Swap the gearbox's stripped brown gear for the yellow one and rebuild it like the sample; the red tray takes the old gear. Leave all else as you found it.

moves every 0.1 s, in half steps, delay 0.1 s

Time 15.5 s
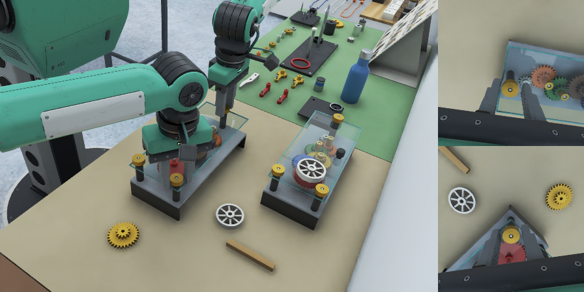C540 R489623371500600499402500479033e407566327 L512624432499600501433500426033e541569519

R500498503499610498500e500496500 L500498503500610497500
R498498501499610498500 L498498501499610498500
R497496502500610500500 L498498501500610500500
R498498501498610501500 L500500503500610500500
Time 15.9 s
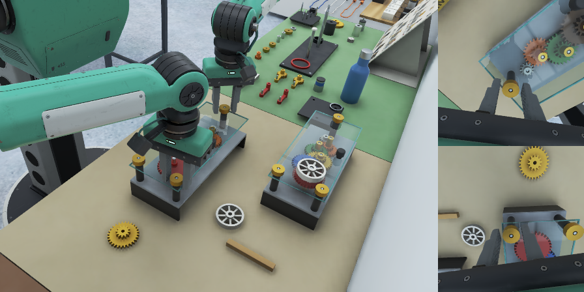C540 R489623371500600500419500558033e407565327 L512624432500600500400500500033e541569519

R500498500498610501500e503496500 L500498500500610500500
R498498501500610500500 L498498501502608499500
R497498502500610500500 L498498501502608499500
R497498502498610501500e504496502 L498500501500610500500e500500500
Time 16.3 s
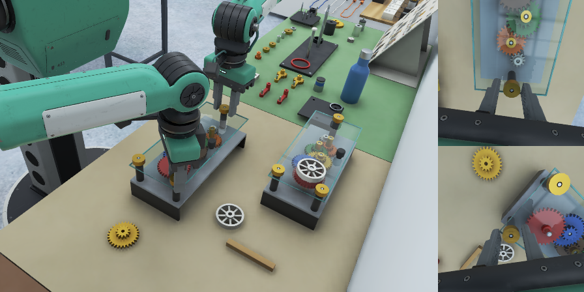C540 R489623371499600500478500598033e407565327 L512624432500600501425500567033e541569519

R500498503498608501500 L500500503500610500500
R500498503498608501500 L500498503499610498500
R498498501500610500500 L498496501499610498500
R498498501499610498500e501494502 L498498501500610500500e503498500
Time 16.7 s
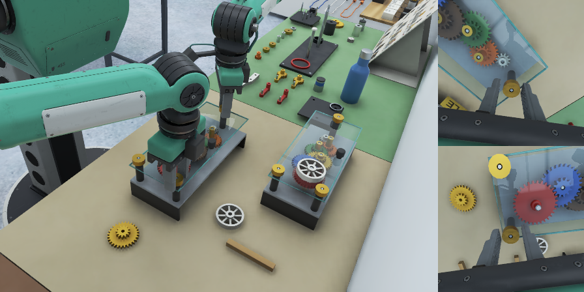C540 R489623371499600500557500582033e407564327 L512624432501600500499500600033e541570520

R498498501498610501500 L498498501500610500500
R500498503498610501500 L500498503500610500500
R501498502498610501500 L500500503500610500500
R498498501500610500500e501492502 L498500501499610498500e502500499
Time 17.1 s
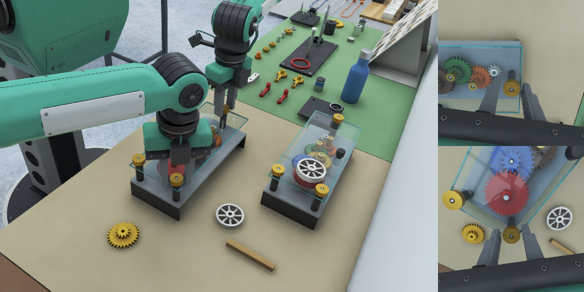C540 R489623371500600500600500502033e407563327 L512624432500600500580500560033e541570520

R498498501500610500500 L498498501499610498500
R498496501498602501500 L497496502500602500500
R498498501498564501500 L498498501500564500500
hold
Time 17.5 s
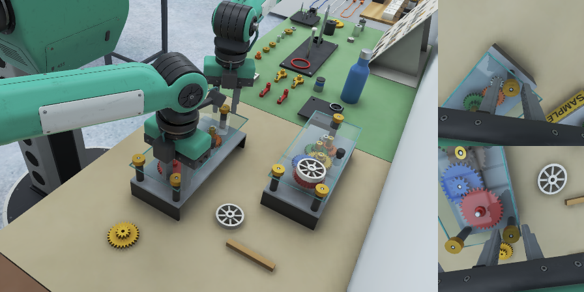C540 R489623371500600501577500437033e407562327 L512624432500600499600500493033e541570520

hold
R498498501500500500467 L498498501500500500467
hold
hold
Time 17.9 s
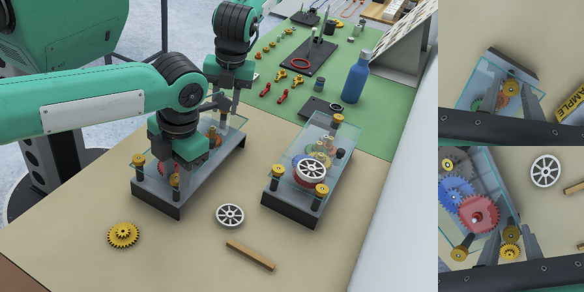C540 R489623371500600500571500429029e407562327 L512624432500600499599500483027e541571520

hold
R500500503500492500500 L500500503500492500500
R500500503500454500500 L500500503500454500500e500498500
R500500503502412499500 L500500503500412500500
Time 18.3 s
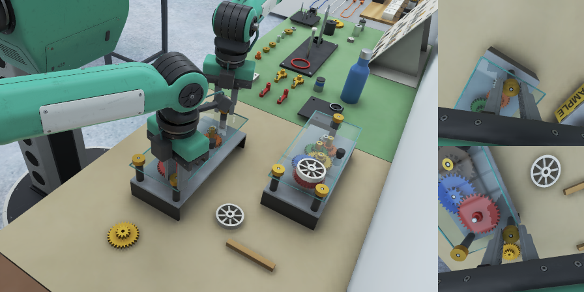C540 R489623371500600500572500431024e407562327 L512624432499600499599500486024e541571520

R498500501502394499500 L498500501500394500500
R498500501502390499500 L498498501500390500500e499496498
R498500501500390500500e507504503 L498498501500390500500
R498500501500390500500 L498498501500390500500
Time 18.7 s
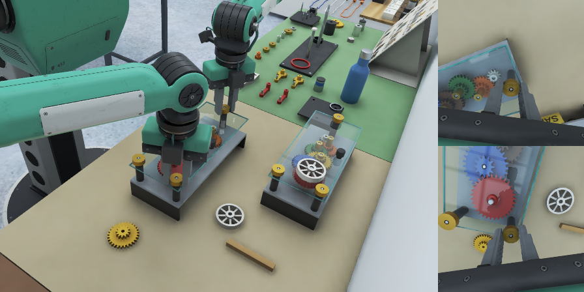C540 R489623371500600501600500497024e407563327 L512624432500600499583500556024e541570520

R500500503500390500500 L497498502498390501500
R498500501502390499500 L497498502498390501500
R498500501502390499500e503504500 L497498502498390501500e498500497
R498500501500390500500 L497498500498390501500
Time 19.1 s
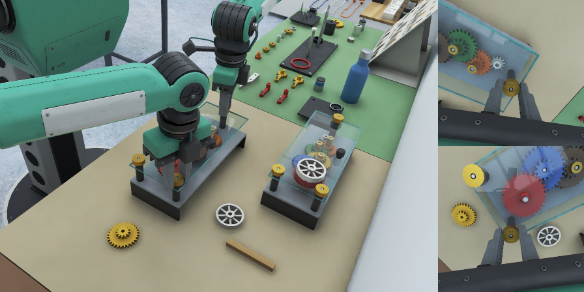C540 R489623371499600500562500579024e407564327 L512624432501600500504500600024e541569520

R498500501500390500500 L497498500498390501500
R498500501502390499500 L497498500498390501500e500498500
R498500501502390499500e504500502 L497498500497390500500
R498498501502390499500 L497498500497390500500
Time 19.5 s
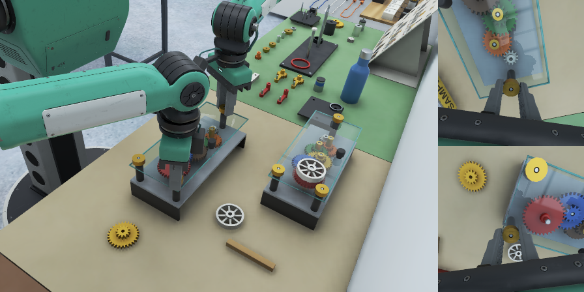C540 R489623371500600500483500599024e407565327 L512624432500600501429500570024e541568519

R498498501502390499500 L497498500497390500500
R498498501502390499500 L499498498497390500500
R498498501501390502500 L499498498497390500500e500502500
R498500501501390502500 L499498498497390500500
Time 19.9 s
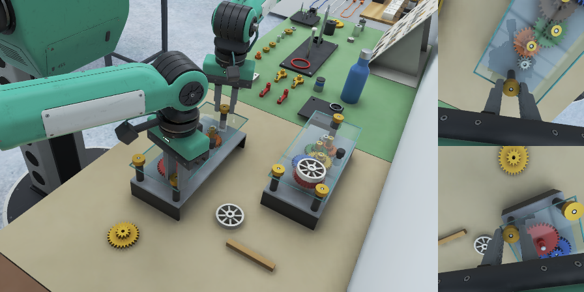C540 R489623371500600499416501554024e407566327 L512624432500600501400500495024e541569519

R498500501500390500500 L499498498497390500500e500498500
R498498501500390500500 L499498498497390500500
R498498501501390502500 L499498498499390498500e500496500
R498498501503390500500e504502502 L499498498500390500500
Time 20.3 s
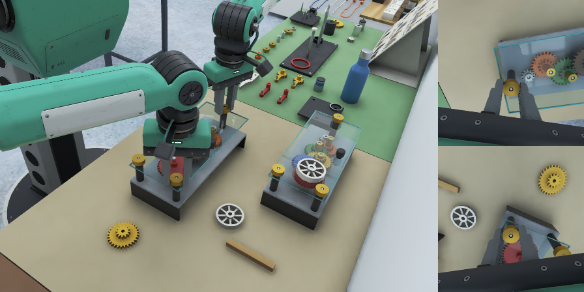C540 R489623371500600499401500484024e407566327 L512624432499600501429500430024e541569520

R498498501503390500500 L502498499497390500500
R498500501500390500500 L502498499497390500500
R498498501500390500500 L500498500500390500500
R498498501502390499500e501502502 L500498500500390500500e502500499
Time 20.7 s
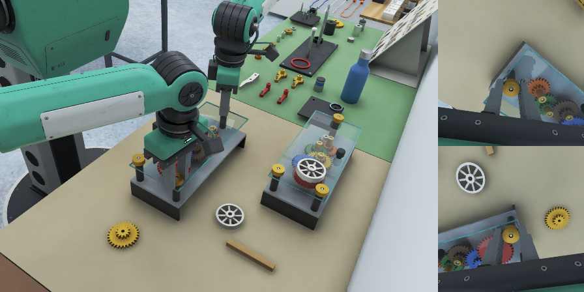C540 R489623371500600500445500416024e407567327 L511624432499600501504501400024e541568520

R498498501502390499500 L500498500497390500500
R498498501502396499500 L500498500497398500500e499494498
R500498503502436499500 L501498502500436500500
R500498503500478500500
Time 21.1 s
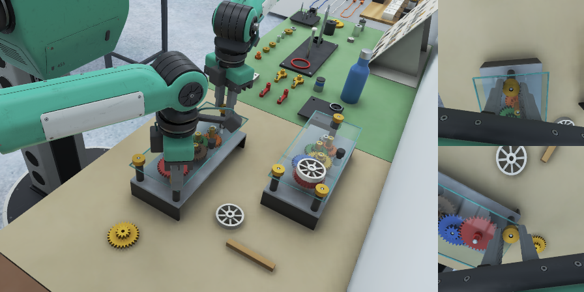C540 R489623371500600500529500404024e407567327 L512624432499600500579501439024e541567520

L501500502499496498500
hold
hold
hold
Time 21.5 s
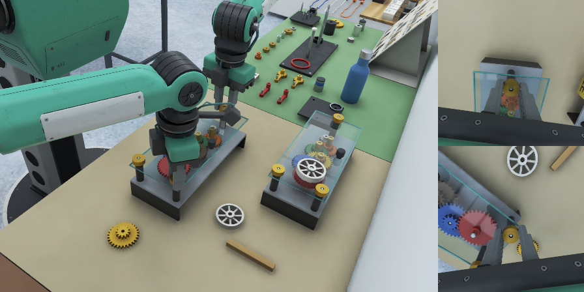C540 R489623371500600500533500406024e407567327 L512624432499600500582501442024e541567520

hold
R498498501500500500510 L500500503500500500510
R500498503500500500509 L500500503500500500509
hold
R498498501 L498498501
R497498500500524500500 L498496501499526498500
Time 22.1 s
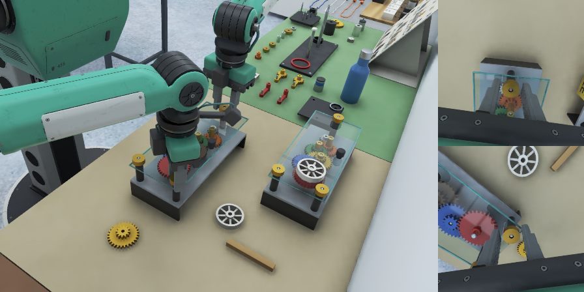C540 R489623371500600500533500406033e407567327 L512624432499600500582501443033e541567520

R498498501500568500500 L498498501499570498500
R500498503499600498500e504494502 L498498501500600500500
R500498503499610498500 L498498501500608500500e499502496
R498498501500610500500 L498498501500610500500
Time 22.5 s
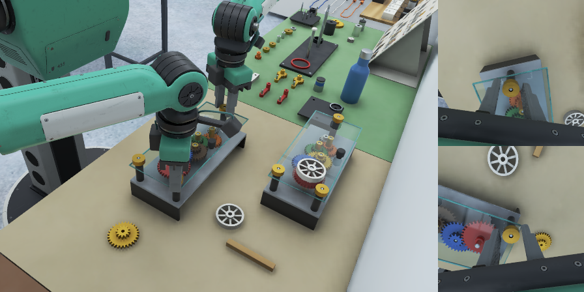C540 R489623371501600500489500401033e407567327 L512624432499600500549500413033e541568520

R498498501500610500500 L498500501502610499500
R498500501500610500500 L500500503502610499500e500504497
R498500501500610500500 L500498503500610500500
R498498501498610501500 L498498501500610500500
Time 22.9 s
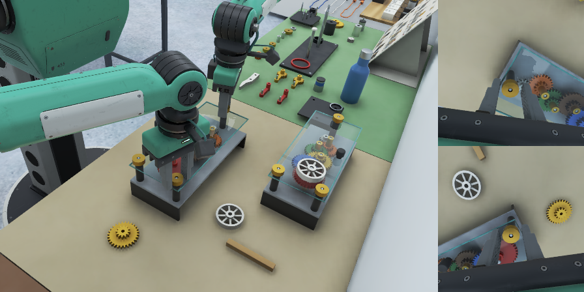C540 R489623371501600500419500441033e407566327 L512624432499600501468501405033e541568519

R498498501498610501500e507506503 L498500501500610500500e500502497
R501498502500610500500e504496502 L500498500500610500500
R498498501500610500500 L500498503499610498500
R498496501500610500500 L500496503499610498500e500502500
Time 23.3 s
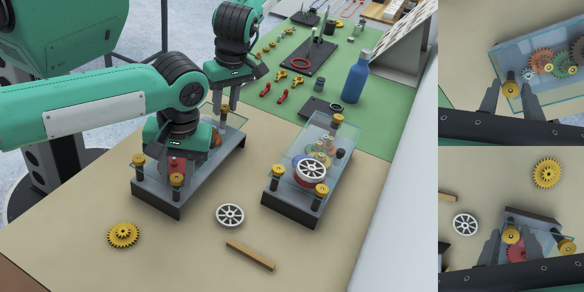C540 R489623371500600500405500531033e407565327 L512624432499600501405500470033e541570520

R498496501499610498500 L500496503502608499500
R497500502497610500500 L498500501502608499500
R497500502498610501500 L498500501500610500500e500500500
R500498503500610500500 L498498501500610500500
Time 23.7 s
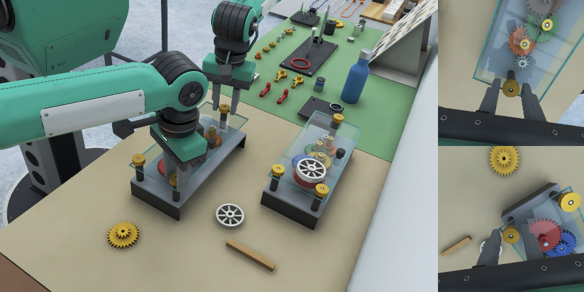C540 R489623371499600499459500591033e407564327 L512624432500600501413500549033e541569520

R500498503500610500500 L498498501499610498500
R498498501500610500500 L498498501499610498500
R498498501498610501500e504494502 L498498501502610499500e499500496
R498498501498608501500 L498500501502610499500
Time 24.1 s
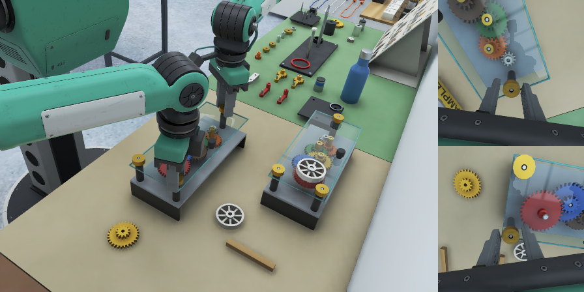C540 R489623371500600501540500592033e407564327 L512624432500600500478500598033e541569520

R500496503498608501500 L498498501500610500500
R498498501500610500500 L500498503500610500500e501498504
R498498501499610498500 L500500503500610500500
R498498501498610501500e504492502 L498498501499610498500
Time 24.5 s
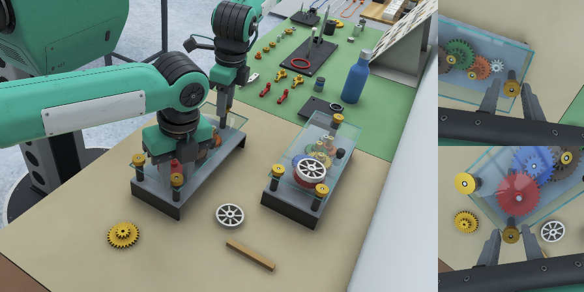C540 R489623371500600501591500543033e407564327 L512624432500600500549500587033e541569520

R500498503498610501500 L498496501499608498500
R501498502498610501500 L498498501500608500500
R498498501500610500500 L498500501500610500500
R498498501500586500500 L498500501500586500500e500502500
